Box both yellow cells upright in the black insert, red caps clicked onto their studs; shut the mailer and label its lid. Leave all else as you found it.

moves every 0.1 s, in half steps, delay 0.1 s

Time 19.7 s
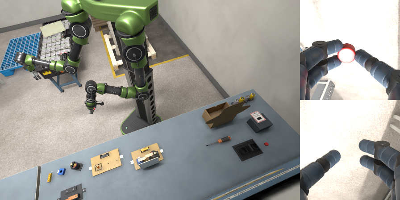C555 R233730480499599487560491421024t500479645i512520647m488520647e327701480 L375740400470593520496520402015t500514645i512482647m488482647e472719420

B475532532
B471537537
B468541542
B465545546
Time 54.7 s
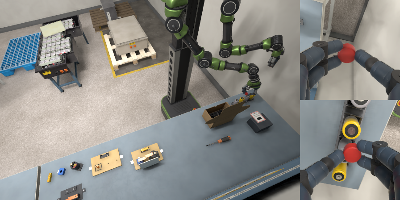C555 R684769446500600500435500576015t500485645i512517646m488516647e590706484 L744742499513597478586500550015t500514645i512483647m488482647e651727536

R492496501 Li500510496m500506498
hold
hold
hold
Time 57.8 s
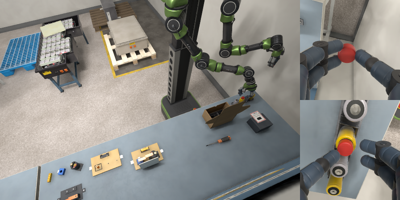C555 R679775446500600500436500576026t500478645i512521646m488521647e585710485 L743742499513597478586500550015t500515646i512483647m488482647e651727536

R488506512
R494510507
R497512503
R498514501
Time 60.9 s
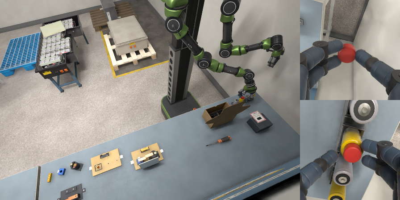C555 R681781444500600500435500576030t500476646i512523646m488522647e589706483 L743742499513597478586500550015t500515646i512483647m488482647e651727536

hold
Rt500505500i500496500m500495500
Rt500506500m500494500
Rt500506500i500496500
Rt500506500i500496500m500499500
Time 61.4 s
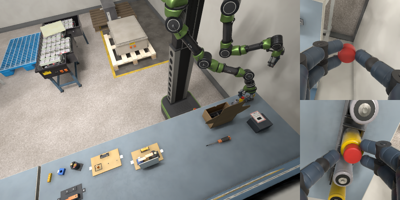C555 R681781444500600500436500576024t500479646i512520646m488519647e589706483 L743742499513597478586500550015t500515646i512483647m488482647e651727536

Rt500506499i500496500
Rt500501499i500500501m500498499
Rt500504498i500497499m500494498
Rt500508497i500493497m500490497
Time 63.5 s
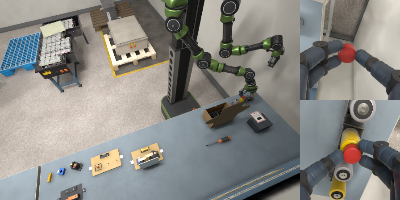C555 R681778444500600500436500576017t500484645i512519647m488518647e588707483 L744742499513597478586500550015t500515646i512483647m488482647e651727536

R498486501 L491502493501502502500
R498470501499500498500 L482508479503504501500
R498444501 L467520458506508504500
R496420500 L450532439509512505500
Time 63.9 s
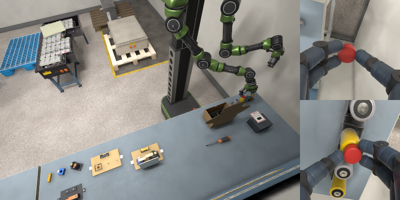C555 R681777444500600500435500576017t500485644i512519647m488519647e588707483 L743743498512597478587500549015t500515646i512483647m488482647e650727535

R487402495500506500500 L433544415511518506500
R473394488500512500500 L422554398513522505500
R448394474500526500500 L415558388516524506500
R423400461500536500500 L412560385516524506500
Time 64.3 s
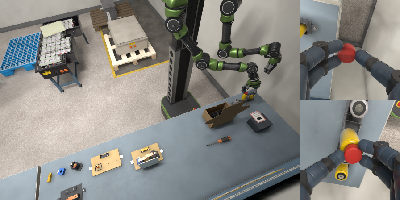C555 R680762443501600500438501578016t500485644i512519647m488519647e586709483 L733750485507598484591500541015t500515646i512483647m488482647e647727533

R398418450500546500500 L412560385516524506500
R384436443499548503500 L413558387516524506500
R374464439501550502500 L420552399513522505500
R369490436501550502500 L430544412512518503500t500492497i500509497m500505499
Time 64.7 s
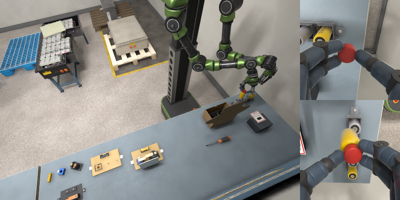C555 R665747435501600499458501591016t500485644i512519647m488519647e579713482 L718761465502600493596500527015t500515646i512483647m488482647e645727528

R370518434501550502500 L449532437508514503500t500491496m500506498
R371536433499550503500 L465522458505508502500t500492497m500505499
R377550431498550501500 L481510480t500494498i500508497m500504499
R381558431498550501500 L491504493500502500500
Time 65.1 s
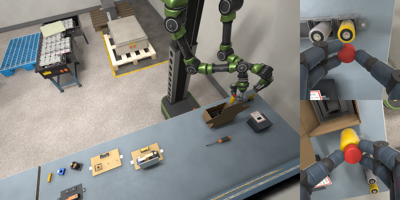C555 R643748423500600500487500599016t500485644i512519647m488519647e568719481 L708768452500600500598500518015t500514645i512483647m488482647e645726522

R388560430500548500500
R394560430500546500500
R408556437500540500500 L498498501
R425546447500534500500
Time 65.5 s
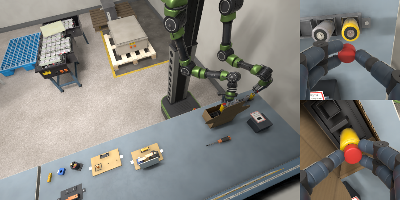C555 R623758411501600500516500599016t500485644i512519647m488519647e558722480 L707769451500600500598500518015t500515645i512483647m488482647e645725521

R446534464499524503500
R465520478499516503500
R481510491
hold
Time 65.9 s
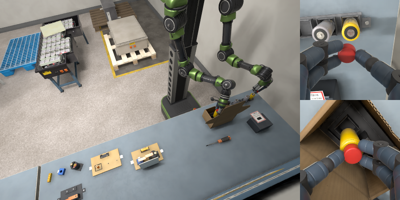C555 R612766403500600500532500595016t500485644i512519647m488519647e555723478 L707769451500600500598500518015t500515645i512483647m488482647e645725521

hold
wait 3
L496496502
L494496501
R501498502
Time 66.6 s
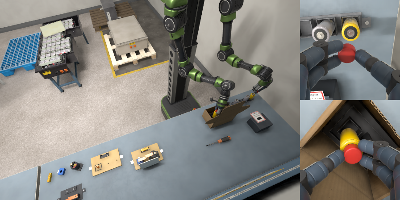C555 R611766403500600500534501594016t500485644i512519647m488519647e555723478 L707769451500600500598500518015t500515645i512483647m488482647e645725521

hold
hold
hold
R495502498506500498500
R493508494512500497500
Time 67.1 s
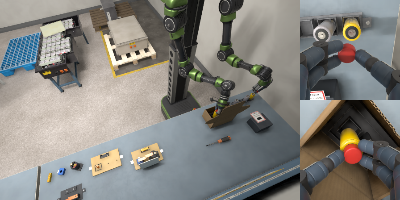C555 R612766403500600500534501594016t500485644i512519647m488519647e555723478 L706769451500600500598500518015t500515645i512483647m488482647e645725521

R492518492514500498500
R493526494514500498500
R495532498
R497536499
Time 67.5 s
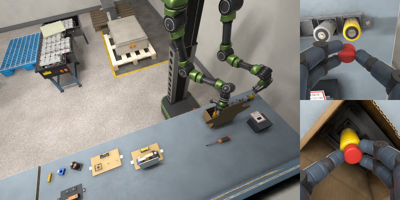C555 R611769402501600507534493594016t500485644i512519647m488519647e556722475 L706769451500600500598500518015t500515645i512483647m488482647e645725521

R498540501
R499544503
R499538503
R499532503t500507498i500492497m500490497
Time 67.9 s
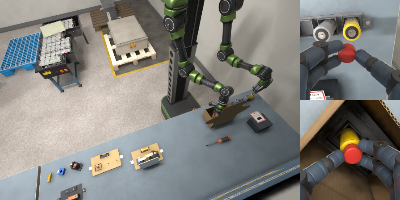C555 R611776402501600509534491594016t500485644i512519647m488519647e556722475 L706769451500600500598500518015t500515645i512483647m488482647e645725521

R498518501t500502499i500497499m500497499
R498508501t500499500i500501500m500501500
Rt500498500i500502500m500503500
Rt500497500i500504500m500504500
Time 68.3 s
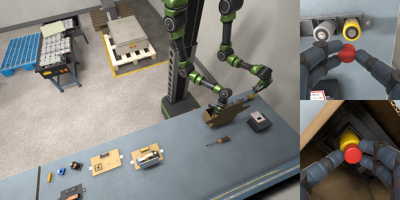C555 R611781402501600509534491594017t500484644i512519647m488519648e555722475 L706769451500600500598500518015t500515645i512483647m488482647e645725521

Rt500496500i500505500m500505500
Ri500503500
Rt500497500i500501500m500502500
Rt500497501m500500499
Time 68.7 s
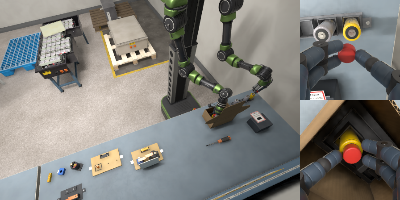C555 R611781402501600509534491594027t500480644i512524647m488524648e555722475 L706769451500600500598500518015t500515645i512483647m488482647e645725521

Rt500497501m500499499
Ri500499500
Rm500499500
Rt500499500 Li500507498m500505498
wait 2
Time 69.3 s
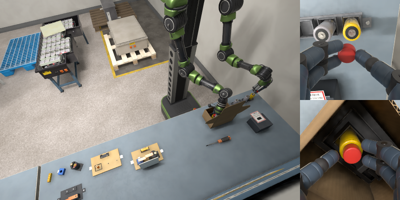C555 R611781402501600509534491594029t500477645i512523647m488523647e555722475 L706769451500600500598500518015t500515646i512483647m488482647e645725521

L500508504
L501520508
L502538514
L503548518
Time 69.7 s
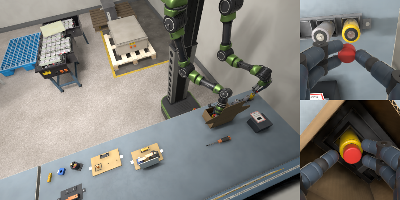C555 R611781402501600509534491594029t500477645i512523647m488523647e555722475 L707771451500600500598500518015t500515646i512483647m488482647e645726522

L503546516502500499500
L502534510
L500526504
L499520503t500495498i500506498m500503499
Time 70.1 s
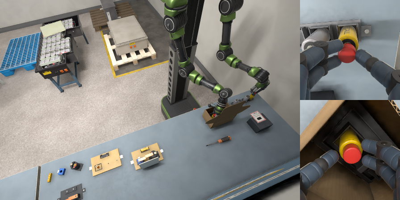C555 R611781402501600509534491594029t500477645i512523647m488523647e555722475 L707778454500600500598500518015t500515646i512483647m488482647e644726524

L496514502t500498500i500502500m500501500
Lt500501500i500499500m500499500
Lt500502500i500498500m500498500
Lt500503500i500497500m500496500
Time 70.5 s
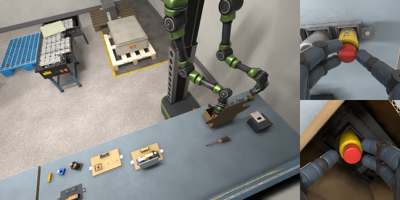C555 R611781402501600509534491594029t500477645i512523647m488523647e555722475 L707781454500600501598500518018t500516646i512482647m488481647e644726524

L499498503t500504500i500496500m500495500
Li500496500m500497500
Lt500504500i500499500m500501500
hold
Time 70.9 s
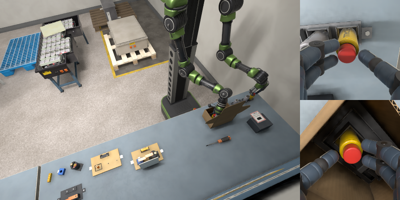C555 R611781402501600509534491594029t500477645i512523647m488523647e555722475 L707781454500600501598500518026t500520646i512478647m488477647e644726524

Li500501499
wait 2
L494486501
L492476501
L489468500
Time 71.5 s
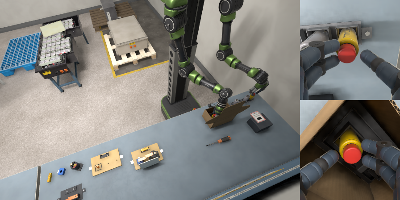C555 R611781402501600509534491594029t500477645i512523647m488523647e555722475 L707780454500600501598500518026t500522646i512479646m488479647e644726524

L487472501
L480478498
L472488497
L472496495
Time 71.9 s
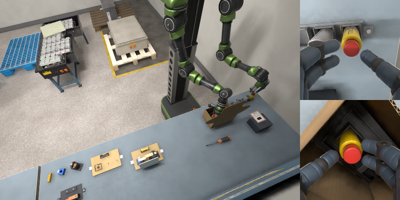C555 R611781402501600509534491594029t500477645i512523647m488523647e555722475 L705776454500600500598500518026t500522646i512479646m488479647e643726524

L477502497
L484506498
L491510499
L496512502
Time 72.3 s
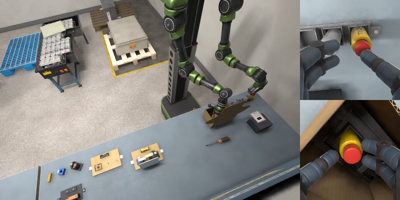C555 R611781402501600509534491594029t500477645i512523647m488523647e555722475 L701776453500600501598500518026t500522646i512479646m488479647e642727525

L498514501
L498514501
L498516501
L496520502
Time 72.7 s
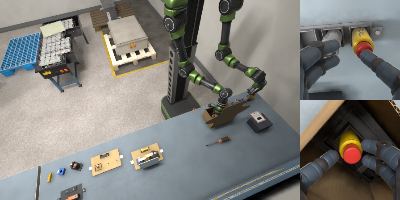C555 R611781402501600509534491594029t500477645i512523647m488523647e556722475 L701778453500600500598499518026t500522646i512479646m488479647e642727525

L496522502t500501500
hold
Lt500501501
hold
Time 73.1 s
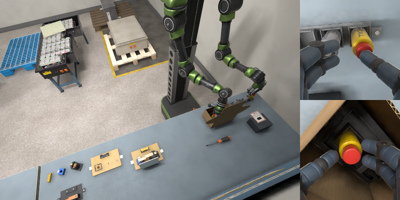C555 R611781402501600509534491594029t500477645i512523647m488523647e556722475 L701778453502600500598498518025t500521644i512479646m488479647e642727525

L496518502
Lt500502502
hold
L496512502t500504503i500499500m500498500
L496500502t500505503
L498490501
L501482502
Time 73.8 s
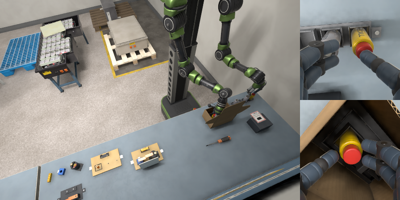C555 R611781402501600509534491594029t500477645i512523647m488523647e556722475 L701778453502600501598498518027t500522645i512478646m488478647e642727525

L508480503t500503501
L518482506t500500499
L523490508t500498499
L527498508t500498499
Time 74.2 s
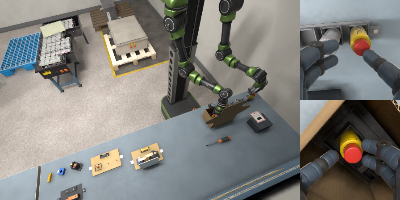C555 R611781401501600509534491594029t500477645i512523647m488523647e555722475 L703776453500600501598500518031t500526647i512478646m488477647e643727525

L523508508
L514514503
L505518502
L501518502
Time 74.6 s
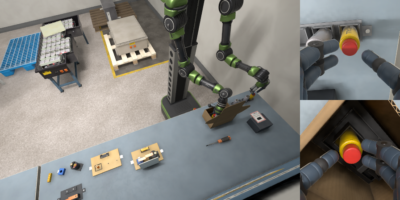C555 R611781402501600509534491594029t500477645i512523647m488523647e555722475 L707776454500600501598500518029t500524646i512478646m488477647e644726524

L497520503
L497520503
L496516502
L498508501
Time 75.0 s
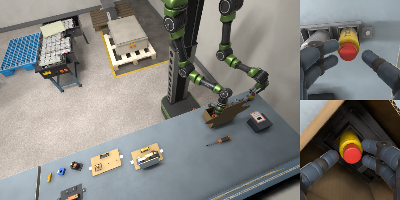C555 R611781402501600509534491594029t500477645i512523647m488523647e555722475 L707780454500600501598500518029t500524646i512478646m488477647e644726524

hold
hold
Lt500495499i500504500m500505499
Lt500494499i500505500m500506499
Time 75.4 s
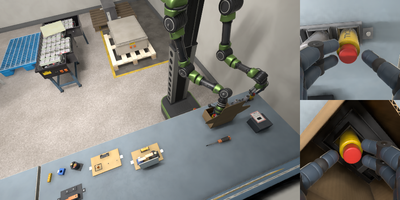C555 R611781402501600509534491594029t500477645i512523647m488523647e555722475 L707781454500600501598500518029t500524646i512478646m488477647e644726524

Lt500494500m500506500
Lt500496500i500505500m500505500
Lt500496500i500505500m500499500
Lt500499500i500501500m500501500
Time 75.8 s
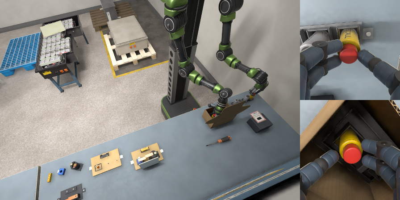C555 R611781402501600509534491594029t500477645i512523647m488523647e555722475 L707781454500600501598500518019t500518646i512482647m488482647e644726524

Lt500494498i500504498m500505498
L498500501t500491496i500507497m500508497
Lt500492497i500506498m500507498
L498498501t500492497i500507498m500508498
Lt500492497i500508497
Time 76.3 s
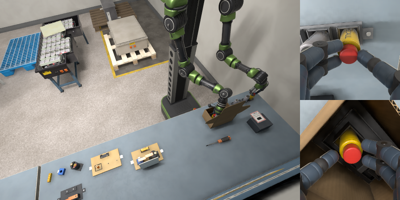C555 R611781402501600509534491594029t500477645i512523647m488523647e555722475 L707781454500600500598500518018t500517645i512483647m488482647e644726524

L499496503m500509497
L499494503
L499492503t500491497
L498488501
L498484501i500509497m500510497
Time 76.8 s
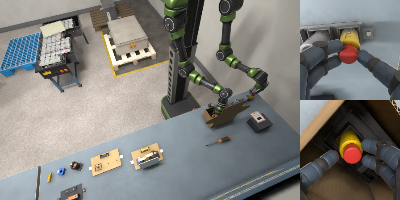C555 R611781402501600509534491594029t500477645i512523647m488523647e555722475 L707781454500600501598500518017t500517645i512483647m488482647e644726524

L498482501t500490496i500508497
hold
L498490501
Lt500489496i500510496m500511496
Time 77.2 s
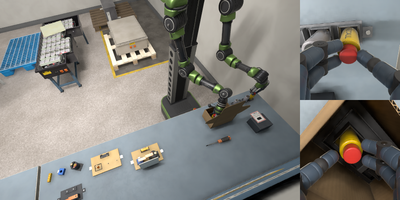C555 R611781402501600509534491594029t500477645i512523647m488523647e555722475 L707779454500600500598500518017t500516645i512482647m488482647e644726524

hold
hold
R498484501 L499486503
R498468501 L499470503
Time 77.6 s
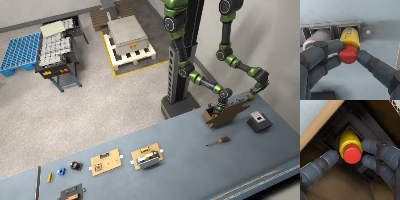C555 R611781402501600509534491594029t500477645i512523647m488523647e555722475 L707778454500600500598500518017t500516645i512482647m488482647e644726524

R498444501 L499442503
R494422502502502499500t500497500i500502500m500502500 L498416501
R471402499503508492500 L486398493499504498500
R441392495506518484500t500498500 L470392485499508498500
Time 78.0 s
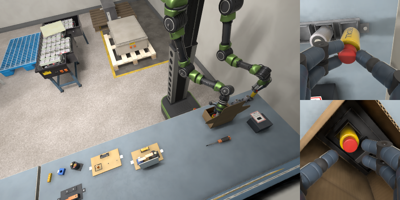C555 R611771402502600509534491594031t500475645i512523647m488523647e556722475 L707768454500600500598500518015t500515644i512484646m488483647e644726524

R402402490509528475500 L440394471499516498500
R374416484511536469500 L411400460498522501500
R352436480511540465500 L387414450498526501500
R345448479508542464500 L375426447498528501500
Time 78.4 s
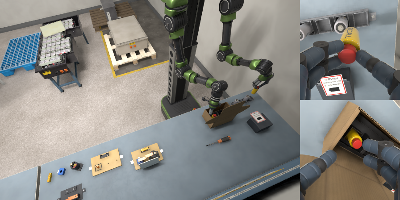C555 R595754399519597512547480586033t500474645i512525647m488525647e548724476 L696750448501600499600499508015t500515644i512484646m488483647e643726521

R345454477507542465500 L370442445500528500500
R349458477506542467500 L366454446500528500500
R366462481503538471500 L365466442498528501500
R387470485502534475500 L364476441498528501500
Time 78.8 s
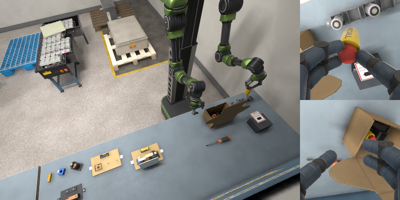C555 R568746395542590508562465571034t500474645i512525647m488525647e537726479 L674741438502600499600498491015t500515644i512484646m488483647e639725516

R420478491501524482500 L365488438498528501500
R447484494500516489500 L366500435501528502500t500490496m500511496
R473492498499508494500 L373520430501528502500
R489496500499504498500 L383540428501528502500
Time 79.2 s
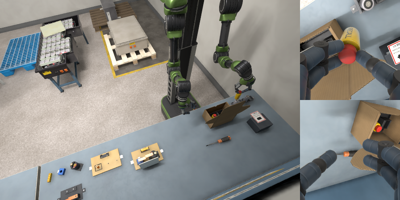C555 R555742393552585502567458561034t500474645i512525647m488525647e532727480 L650739427501600499597498474015t500515644i512484646m488483647e632723511

L403570430501528502500
L427592436501526502500
L455604452501524502500
L481600465499520503500
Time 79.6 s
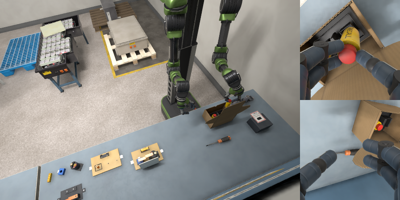C555 R554742393553585501567458561034t500474645i512525647m488525647e531727480 L633752415501600500591499459015t500515644i512484646m488483647e627721505

L497578482498516501500
L503554492498510501500
L504528498
L504510500498502501500
